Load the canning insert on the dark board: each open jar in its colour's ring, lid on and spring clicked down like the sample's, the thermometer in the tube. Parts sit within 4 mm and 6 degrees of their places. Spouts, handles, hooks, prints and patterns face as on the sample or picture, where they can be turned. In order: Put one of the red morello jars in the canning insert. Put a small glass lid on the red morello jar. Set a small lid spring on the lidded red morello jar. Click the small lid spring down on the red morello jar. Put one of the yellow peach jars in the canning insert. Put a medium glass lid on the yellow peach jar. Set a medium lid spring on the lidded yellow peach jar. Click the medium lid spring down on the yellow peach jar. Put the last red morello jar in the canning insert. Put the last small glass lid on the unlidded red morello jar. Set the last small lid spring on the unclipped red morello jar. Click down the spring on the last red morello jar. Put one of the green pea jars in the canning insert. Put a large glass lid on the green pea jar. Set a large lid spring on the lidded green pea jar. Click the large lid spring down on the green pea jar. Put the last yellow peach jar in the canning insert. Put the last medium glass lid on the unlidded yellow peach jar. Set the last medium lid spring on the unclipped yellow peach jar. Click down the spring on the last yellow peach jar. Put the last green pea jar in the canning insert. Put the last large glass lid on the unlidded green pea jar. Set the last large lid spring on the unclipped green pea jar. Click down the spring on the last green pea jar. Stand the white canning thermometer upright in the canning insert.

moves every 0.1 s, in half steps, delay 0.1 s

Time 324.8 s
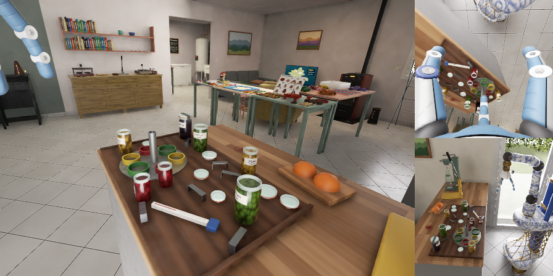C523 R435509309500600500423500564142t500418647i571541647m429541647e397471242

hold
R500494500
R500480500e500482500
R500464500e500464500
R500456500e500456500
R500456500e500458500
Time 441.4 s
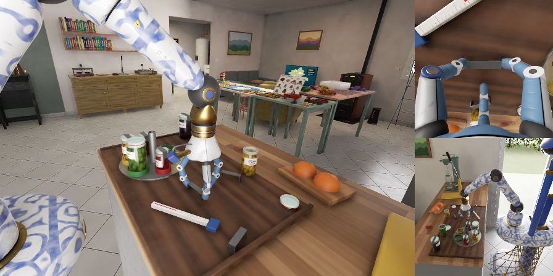C523 R497583366500600500477500597063t500459646i535522646m468518646e437473341

R444434532m498501501
R440428534500504500500
R440428536500506500500t500501500i499498500
R440430536498506502500
R438432538498504502500m499500500
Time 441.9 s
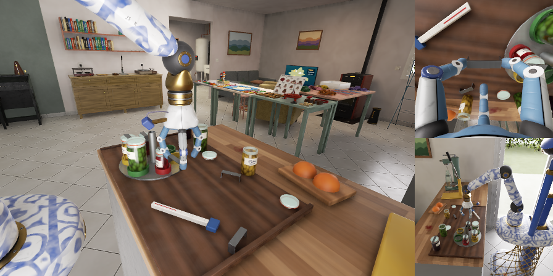C523 R482565374501600500481500598065t500459647i536522647m466519647e422465334

R432442540500504502500
R424456544500506502500
R420478548500506502500
R420496548500506500500
R436510536
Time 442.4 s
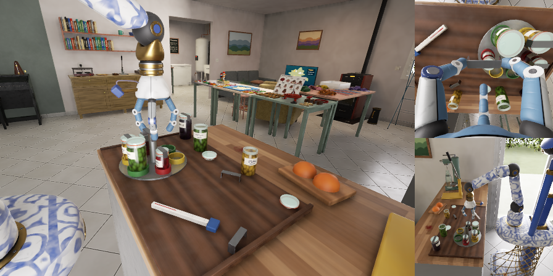C523 R462552386500600499487501599066t500459647i536522647m466519647e412461329

R456516524500504502500
R478512514
hold
hold
hold
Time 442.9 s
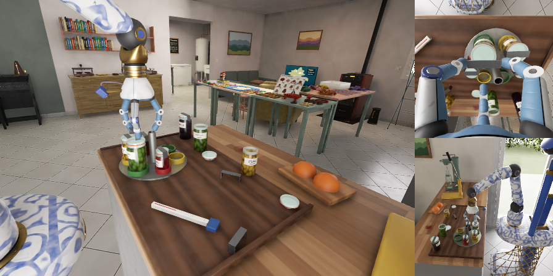C523 R452555391500600499490501599066t500459647i536522647m465519647e410461329

R502508500
R504518500502500500500
R504522500
R502522498
R500520500
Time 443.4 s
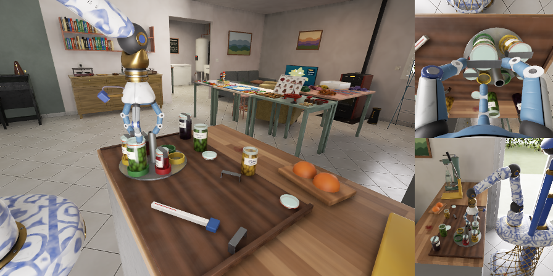C523 R452558391500600500490500599066t500459647i536522647m465519647e411461331

R500516500
R500512500
R500508500
R500504500
hold
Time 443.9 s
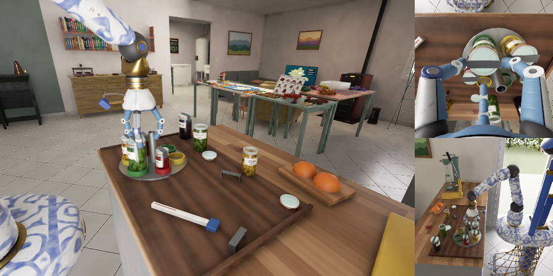C523 R452562391500600500490500599066t500458647i537521647m465519647e411462332

hold
Rt500501500i499499500
Rt500499500i500500501
Ri501501500m499501500
Rt500498500i502501500m498501500
R500502500t500498500i502501500m497502500
Rt500497500i503501500m497502500
Rt500497500m496503500
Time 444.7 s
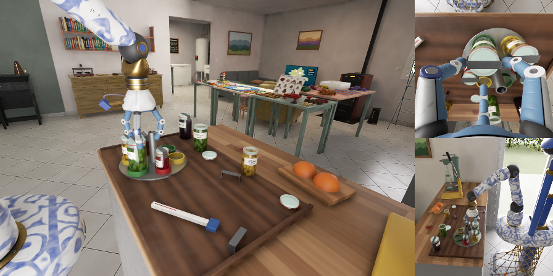C523 R452562392500600500490500599071t500456647i538523647m463521647e411462332

hold
hold
hold
R500488500
R498468500
R498466500t500506500i495497500m505497500
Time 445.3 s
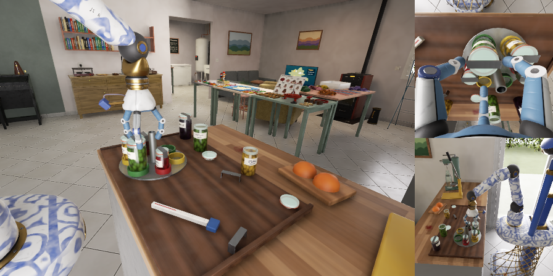C523 R452561392500600500490500599076t500454647i540523647m460523647e411462332

R500480500t500511500i490494500m510494500
R498492500t500512500i489494500m510494500
R494498496t500512500i489494500m510494500
R492500494t500513500i489494500m510494500
R492502494t500513500i489494500m510494500
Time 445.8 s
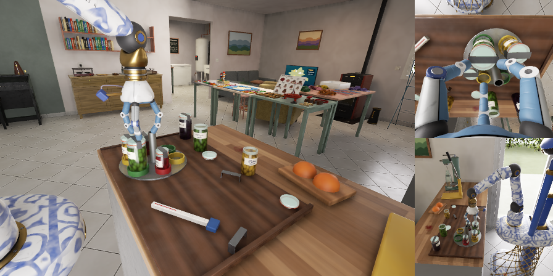C523 R451556391500600500490500599051t500467647i529517647m470517647e410461329

R490502494t500513500i489493500m511494500
R490502494t500506500i490494500m511494500
R492500494t500506500i494497500m505497500
R492502494i496498499m505497499
R492502494t500505498i495497497m504497498
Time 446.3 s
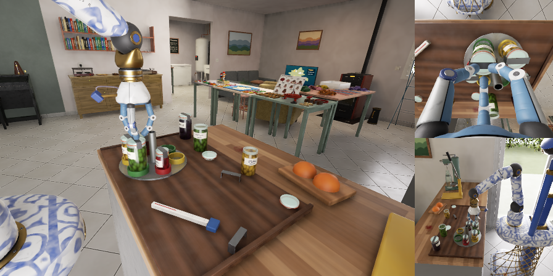C523 R449557389500600500490500599019t500483647i515508647m485509647e409460327

Rt500501500i499499500m502499500
hold
Rt500501501i499500501m501500501
Rt500505500i495497500m504498500
Rt500506500m505497500
Rt500506500i495497500m505497500
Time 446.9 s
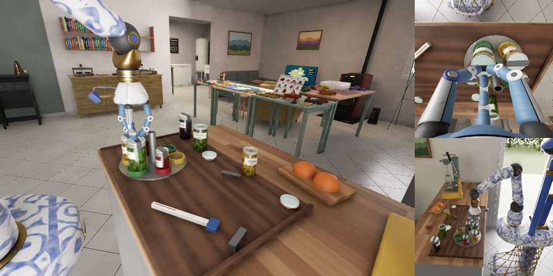C523 R448557389500600500490500599010t500488647i511507647m488507647e409460327

Rt500506500i495497500m505497500
Ri495497500m505497500
R500500500t500505498i495497497m505497497
R500508500t500506497i493496496m507496496
R500516500
